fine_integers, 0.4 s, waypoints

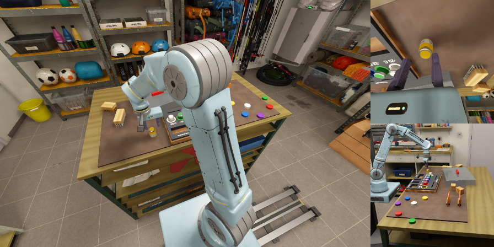R 488 172 83, 0 0 -100, 0 100 0, 46. Base. Camera 16 157 544, 66 -24 -71, -35 -94 0
48760,17204,8332,-21,-31391,61,4589,0,0,0

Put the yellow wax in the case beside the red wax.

49519,17148,4520,-20,-31480,67,4590,1,1,0
